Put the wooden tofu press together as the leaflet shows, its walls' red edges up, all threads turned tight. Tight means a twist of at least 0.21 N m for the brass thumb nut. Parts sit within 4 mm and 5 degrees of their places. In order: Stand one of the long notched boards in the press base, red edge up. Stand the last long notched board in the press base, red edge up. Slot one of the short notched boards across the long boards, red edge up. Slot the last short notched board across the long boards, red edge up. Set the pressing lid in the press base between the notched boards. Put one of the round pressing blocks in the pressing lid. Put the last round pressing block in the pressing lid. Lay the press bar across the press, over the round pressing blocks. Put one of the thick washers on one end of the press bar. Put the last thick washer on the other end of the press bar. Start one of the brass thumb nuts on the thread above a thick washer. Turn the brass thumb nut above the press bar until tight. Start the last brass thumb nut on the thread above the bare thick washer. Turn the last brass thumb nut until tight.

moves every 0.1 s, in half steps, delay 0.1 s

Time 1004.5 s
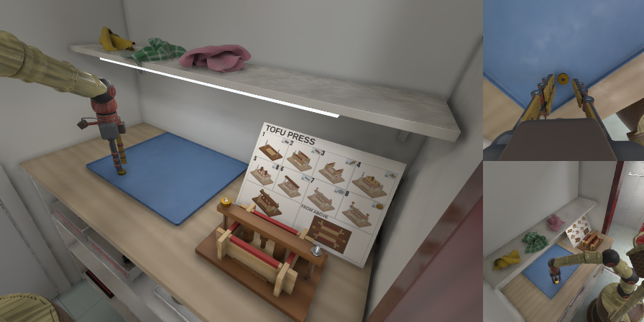C532 R389626435500600499536499407040e379516339

hold
hold
R501496498
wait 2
R501508498
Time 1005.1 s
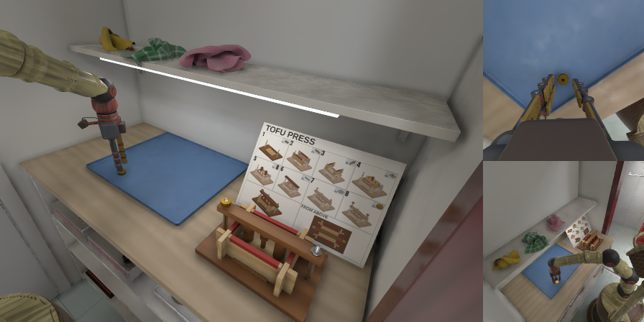C532 R390625435500600499536499407040e379516339

R498520499
R498532499
R501534498
R501522496
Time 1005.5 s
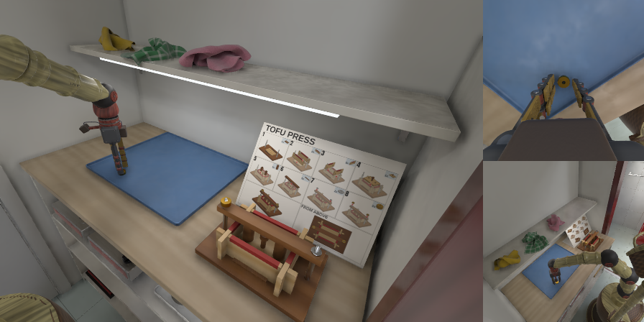C532 R390631436500600499536499407040e379517340

hold
hold
hold
R501496498500498500460
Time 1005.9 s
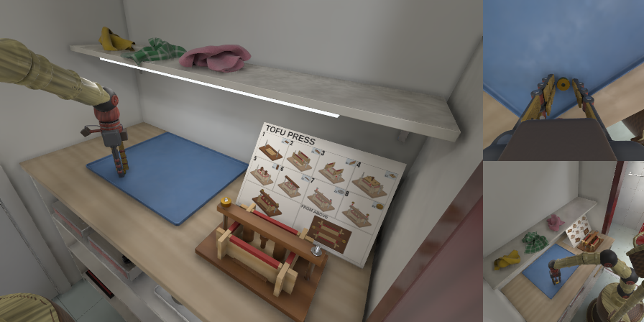C532 R390633436500600499536499407040e379518341

Re499510502
hold
hold
hold
